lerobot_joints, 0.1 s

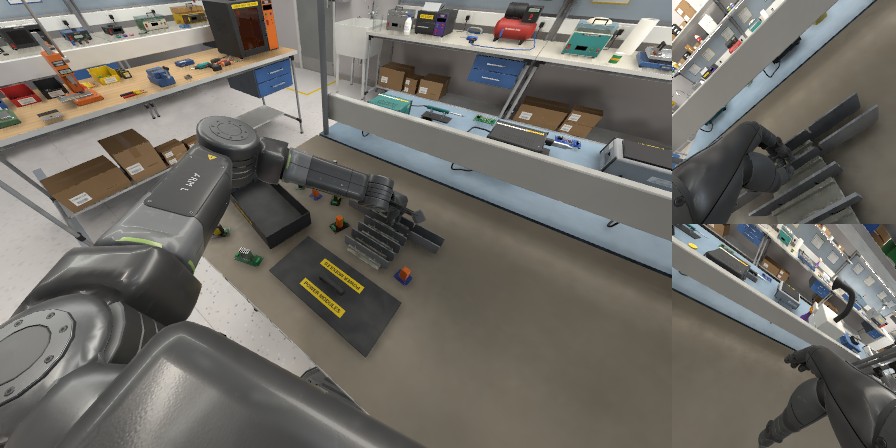R joints 137 84 -106 121 -105 95 -120, 381 -418 1175, 0 0 -100, 88 -48 0, 96, tips 15 -12 123, 21 106 124, 4 106 125, -13 107 122, -28 104 102. L joints 90 26 -112 92 46 -48 74, 556 53 896, 6 -1 -100, -96 28 -6, 0, tips 16 -40 124, 24 -53 126, 7 -53 124, -10 -41 57, -21 -40 52. Torso joints 334. Base. Head 23 49. Camera 71 29 1422, 59 26 -76, 40 -92 -1
{"right_j1.pos": 136.5, "right_j2.pos": 83.7, "right_j3.pos": -106.3, "right_j4.pos": 121.1, "right_j5.pos": -104.5, "right_j6.pos": 95.5, "right_j7.pos": -119.5, "right_grip.pos": 100, "right_thumb_x.pos": 15.0, "right_thumb_y.pos": -12.0, "right_thumb_z.pos": 123.1, "right_index_x.pos": 21.1, "right_index_y.pos": 105.7, "right_index_z.pos": 124.2, "right_middle_x.pos": 4.0, "right_middle_y.pos": 106.3, "right_middle_z.pos": 125.3, "right_ring_x.pos": -12.5, "right_ring_y.pos": 106.7, "right_ring_z.pos": 121.6, "right_little_x.pos": -28.1, "right_little_y.pos": 104.4, "right_little_z.pos": 102.2, "left_j1.pos": 89.6, "left_j2.pos": 25.8, "left_j3.pos": -111.8, "left_j4.pos": 91.6, "left_j5.pos": 45.5, "left_j6.pos": -47.9, "left_j7.pos": 74.1, "left_grip.pos": 0, "left_thumb_x.pos": 15.5, "left_thumb_y.pos": -40.1, "left_thumb_z.pos": 124.0, "left_index_x.pos": 24.1, "left_index_y.pos": -53.0, "left_index_z.pos": 125.6, "left_middle_x.pos": 6.9, "left_middle_y.pos": -53.3, "left_middle_z.pos": 124.4, "left_ring_x.pos": -9.6, "left_ring_y.pos": -40.6, "left_ring_z.pos": 57.4, "left_little_x.pos": -21.4, "left_little_y.pos": -40.3, "left_little_z.pos": 52.2, "t1.pos": 334.4, "forward.pos": 0.0, "left.pos": 0.0, "turn_left.pos": 0.0, "pan.pos": 23.5, "tilt.pos": 49.0}

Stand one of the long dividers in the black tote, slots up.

{"right_j1.pos": 136.3, "right_j2.pos": 83.9, "right_j3.pos": -106.5, "right_j4.pos": 121.3, "right_j5.pos": -104.7, "right_j6.pos": 95.2, "right_j7.pos": -119.4, "right_grip.pos": 100, "right_thumb_x.pos": 14.9, "right_thumb_y.pos": -12.0, "right_thumb_z.pos": 123.1, "right_index_x.pos": 21.1, "right_index_y.pos": 105.6, "right_index_z.pos": 124.3, "right_middle_x.pos": 3.9, "right_middle_y.pos": 106.3, "right_middle_z.pos": 125.3, "right_ring_x.pos": -12.6, "right_ring_y.pos": 106.7, "right_ring_z.pos": 121.6, "right_little_x.pos": -28.2, "right_little_y.pos": 104.3, "right_little_z.pos": 102.2, "left_j1.pos": 91.5, "left_j2.pos": 26.1, "left_j3.pos": -111.7, "left_j4.pos": 92.7, "left_j5.pos": 47.6, "left_j6.pos": -48.6, "left_j7.pos": 73.3, "left_grip.pos": 0, "left_thumb_x.pos": 17.4, "left_thumb_y.pos": -55.7, "left_thumb_z.pos": 118.1, "left_index_x.pos": 21.2, "left_index_y.pos": -43.9, "left_index_z.pos": 122.1, "left_middle_x.pos": 6.1, "left_middle_y.pos": -47.4, "left_middle_z.pos": 121.5, "left_ring_x.pos": -10.6, "left_ring_y.pos": -41.5, "left_ring_z.pos": 56.5, "left_little_x.pos": -21.1, "left_little_y.pos": -40.4, "left_little_z.pos": 52.0, "t1.pos": 336.5, "forward.pos": 0.0, "left.pos": 0.2, "turn_left.pos": 0.0, "pan.pos": 23.4, "tilt.pos": 48.9}
